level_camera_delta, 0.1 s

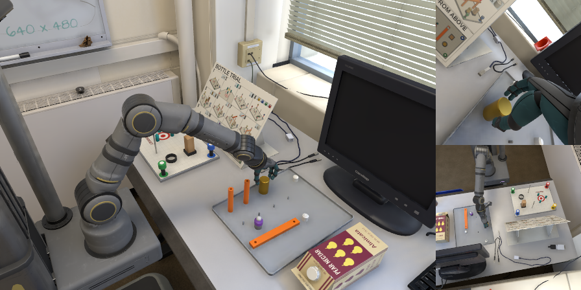R 154 742 803, 0 100 0, 84 0 54, 47, tips 12 10 105, 20 69 106, 5 69 106. Base. Camera 1541, -1 60 80, 100 1 0

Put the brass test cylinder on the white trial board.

R500511499500500500489t500506500i500495500m500494500 B500500500
